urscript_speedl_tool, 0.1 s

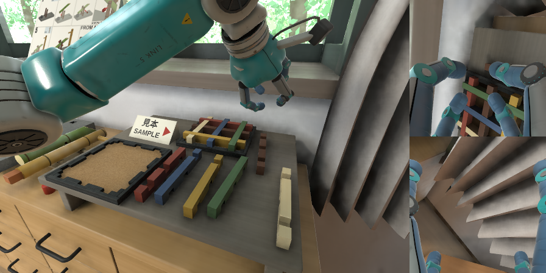R 344 136 200, 5 59 80, 99 4 -9, 126, tips 0 -73 123, 72 0 123, 0 72 123, -72 0 123. L 124 92 371, 49 71 51, 53 22 -82, 36, tips 0 25 123, 24 0 123, 0 -25 123, -24 0 123. Base. Camera 316, 0 44 90, 100 0 0

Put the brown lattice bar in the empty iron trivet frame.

speedl(in_tool([0.000, 0.000, 0.000, 0.00, 0.00, 0.00]), a=5) # right
rq_move(0) # right
set_thumb([0.000, 0.000, 0.000]) # right
set_index([0.000, 0.000, 0.000]) # right
set_middle([0.000, 0.000, 0.000]) # right
set_ring([0.000, 0.000, 0.000]) # right
speedl(in_tool([-0.039, 0.008, 0.053, -0.25, -0.66, -0.02]), a=5) # left
rq_move(183) # left
set_thumb([0.000, 0.000, 0.000]) # left
set_index([0.000, 0.000, 0.000]) # left
set_middle([0.000, 0.000, 0.000]) # left
set_ring([0.000, 0.000, 0.000]) # left
set_base([0.000, 0.000, 0.00])
